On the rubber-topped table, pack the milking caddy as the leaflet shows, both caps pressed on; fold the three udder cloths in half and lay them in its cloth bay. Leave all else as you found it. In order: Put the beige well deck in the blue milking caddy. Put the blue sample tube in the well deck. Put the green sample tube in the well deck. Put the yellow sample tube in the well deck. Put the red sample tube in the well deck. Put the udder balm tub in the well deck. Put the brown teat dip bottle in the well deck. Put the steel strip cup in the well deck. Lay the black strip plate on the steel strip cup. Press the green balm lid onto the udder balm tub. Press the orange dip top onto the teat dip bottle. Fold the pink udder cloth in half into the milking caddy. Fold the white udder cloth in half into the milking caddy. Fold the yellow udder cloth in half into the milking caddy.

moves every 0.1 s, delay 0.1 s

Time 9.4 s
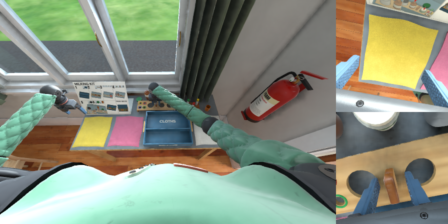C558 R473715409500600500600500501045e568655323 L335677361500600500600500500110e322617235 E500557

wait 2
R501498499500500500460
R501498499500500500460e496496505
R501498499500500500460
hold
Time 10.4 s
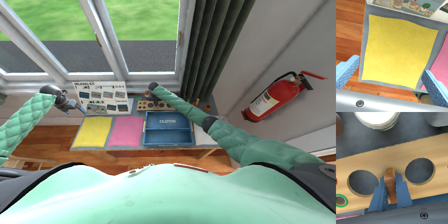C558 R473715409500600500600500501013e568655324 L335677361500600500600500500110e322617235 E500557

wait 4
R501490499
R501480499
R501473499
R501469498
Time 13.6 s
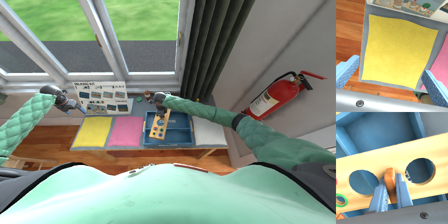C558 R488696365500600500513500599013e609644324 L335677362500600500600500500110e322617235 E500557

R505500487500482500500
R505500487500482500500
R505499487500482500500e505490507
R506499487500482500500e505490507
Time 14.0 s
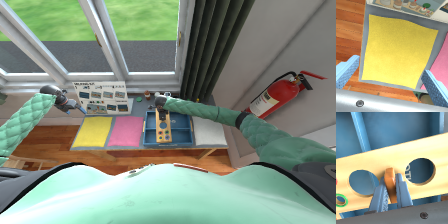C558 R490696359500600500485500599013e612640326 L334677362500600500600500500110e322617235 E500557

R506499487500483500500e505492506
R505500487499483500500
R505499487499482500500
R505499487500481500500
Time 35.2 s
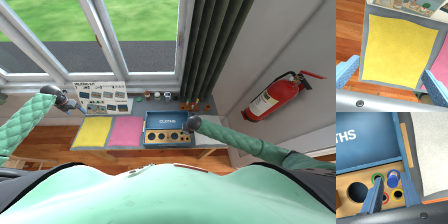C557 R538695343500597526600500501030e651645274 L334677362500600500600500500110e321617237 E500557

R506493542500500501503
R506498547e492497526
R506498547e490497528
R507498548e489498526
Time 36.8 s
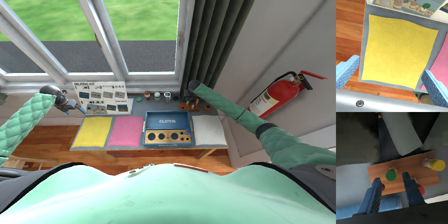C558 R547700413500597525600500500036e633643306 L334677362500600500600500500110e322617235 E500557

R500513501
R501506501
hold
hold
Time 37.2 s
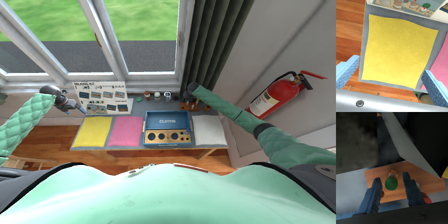C558 R546705414500597525600500500036e632643307 L334677362500600500600500500110e321617235 E500557

hold
R501499499500500500494
hold
R501499499
R501499499501500500494
hold
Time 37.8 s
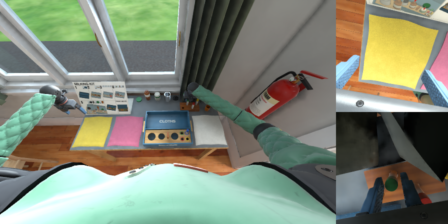C558 R546705414500597525600500500024e632643307 L334677362500600500600500500110e321617235 E500557

R501498499500500500494
R501498499
R501499499500500501494
hold
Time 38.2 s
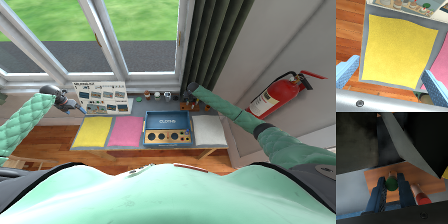C558 R546705414500597526600500500019e632643306 L334677362500600500600500500110e321617235 E500557

R501498499500500500494
hold
hold
R501499499
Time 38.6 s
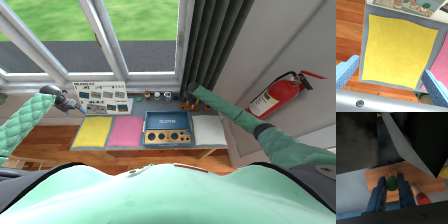C558 R546705414499597526600500500019e632643306 L334677362500600500600500500110e321617235 E500557

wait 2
R501491499
R501482499
R501477499
R500476499
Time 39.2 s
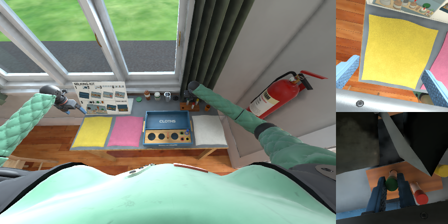C558 R546699414499597526600501500019e634642307 L334677362500600500600500500110e321617235 E500557

R500474498
R500473496
R498477485
R495481473e506497496
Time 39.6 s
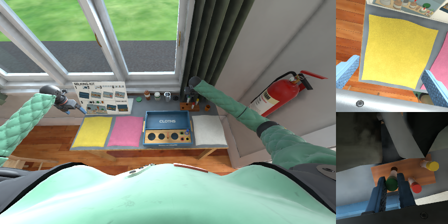C558 R546689411499597526600501500019e636639307 L334677362500600500600500500110e321617235 E500557

R492488462e508500490
R490495455
R489500451
R489499452
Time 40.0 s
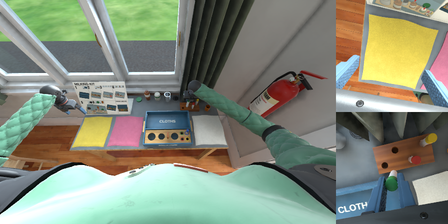C557 R541686390499597526600500500019e641641300 L334677362500600500600500500110e321617235 E500557

R489500451
R490500452
R490500452e504505485
R490499452e503505486
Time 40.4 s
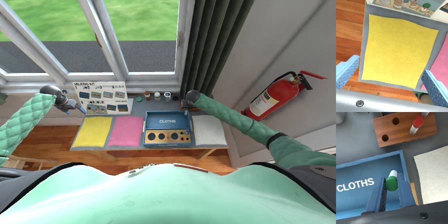C557 R536686373499597526600500500019e644644292 L334677362500600500600500500110e322617236 E500557

R489499452e501507485
R489500452e500509485
R489500452
R490500453
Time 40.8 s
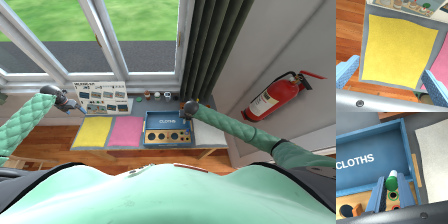C557 R531686352499597526600501501019e645647284 L334677362500600500600500500110e322617236 E500557

R492504460
R494510470
R497512482
R499511493
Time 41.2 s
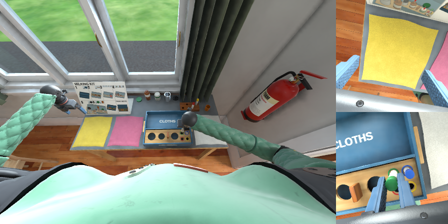C557 R528690339500597526600500500019e645650278 L334677362500600500600500500110e322617237 E500557

R500506499
R501502499
hold
hold
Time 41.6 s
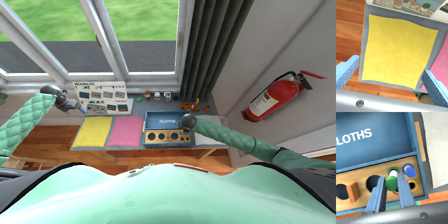C557 R528692339499597526600500500019e644650277 L334677362500600500600500500110e322617236 E500557

R501499499
R500501499
R500503500
R500504500
R500504499
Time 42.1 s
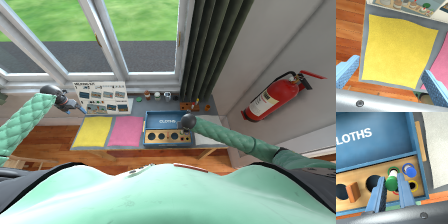C557 R528693339500597526600500500019e644651277 L334677362500600500600500500110e322617236 E500557

R501504499
R501504499
R501504499
R501505499e499499503
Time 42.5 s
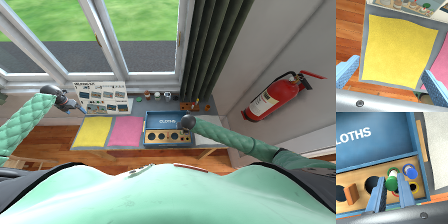C557 R528695339499597525600500500019e644651276 L334677362500600500600500500110e322617236 E500557

R501505499
R501504500
R501504499
R501504499
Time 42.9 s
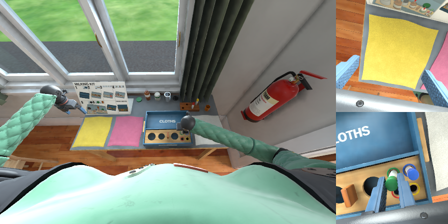C557 R528698339500597526600500500019e644651276 L334677362500600500600500500110e322617236 E500557

R501504499
R500504499
R500504499
R501504499
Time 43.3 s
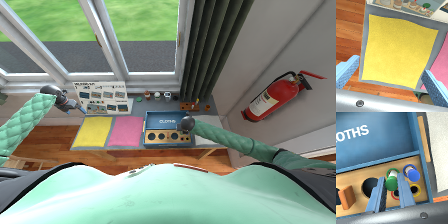C557 R528700339499597526600500500019e644651275 L334677362500600500600500500110e322617236 E500557

R501504499
R501504499
R501504499
R501504499
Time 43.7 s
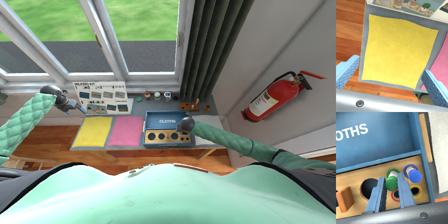C557 R528702339500597526600500500019e644652274 L334677362500600500600500500110e322617236 E500557

R501504499
R501504499
R501504499
R501504499
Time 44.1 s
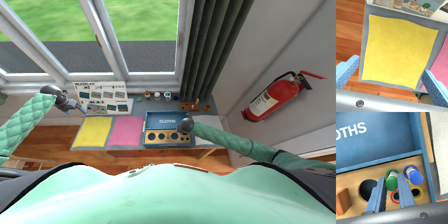C557 R528705339499597526600500500019e644652274 L334677362500600500600500500110e322617236 E500557

R501499499
hold
hold
hold
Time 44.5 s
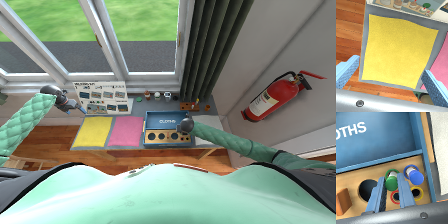C557 R528705339499597525600500500019e644652274 L334677362500600500600500500110e322617237 E500557

hold
hold
R501499499500500500510
hold
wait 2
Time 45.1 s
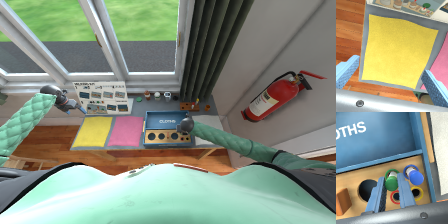C557 R528705339499597525600500500029e644652274 L334677362500600500600500500110e322617236 E500557

hold
hold
hold
R500491500
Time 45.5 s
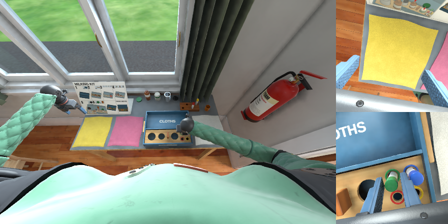C557 R528705339500597525600500500029e644652274 L334677362500600500600500500110e322617236 E500557

R501482501
R504475506
R509474513
R516482526
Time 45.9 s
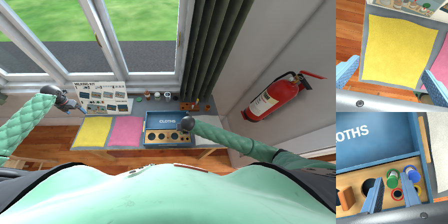C557 R529697341499597525600500501029e645650277 L334677362500600500600500500110e322617237 E500557

R521493536500500500503
R525497543e508485518
R524498542
R524497543
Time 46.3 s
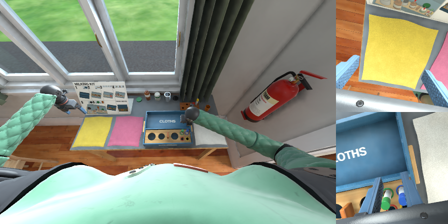C557 R538694357500597525600500500032e649644283 L334677362500600500600500500110e322617236 E500557

R524498541
R525497542
R524498541501499500503
R524498542e500490518
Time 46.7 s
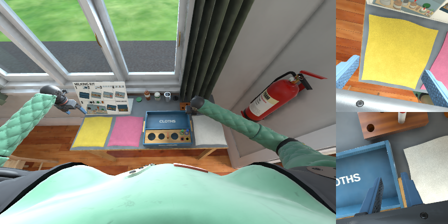C557 R547694375499597525600500501032e650640288 L334677362500600500600500500110e321617236 E500557

R524498543501500500504e499490519
R524498542
R524498541
R524498542
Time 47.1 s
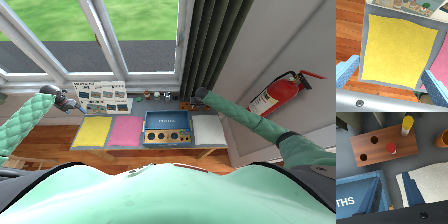C557 R559694396499597526600500501036e650636294 L334677362500600500600500500110e321617236 E500557

R523499541
R519506534
R513514526
R508519516
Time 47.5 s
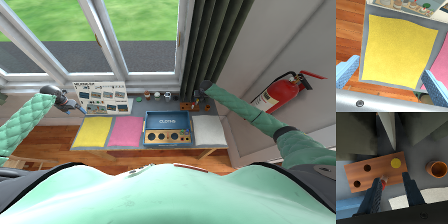C557 R566695410499597526600500501036e647635299 L334677362500600500600500500110e321617235 E500557

R503520508
R502517503
R501513501
R501507500
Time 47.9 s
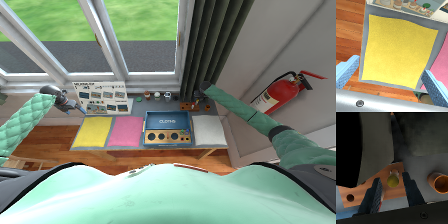C558 R567704414499597526600500501036e645637300 L334677362500600500600500500110e321617235 E500557

hold
hold
R501498499500500500494
hold
hold
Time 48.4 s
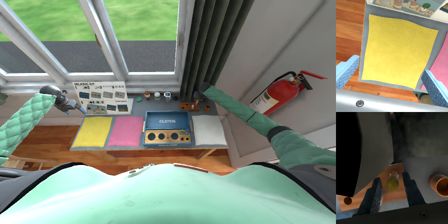C557 R567705414500597526600500501030e644637300 L334677362500600500600500500110e321617235 E500557

R501499499500500500494
hold
R501499499500500500494
hold
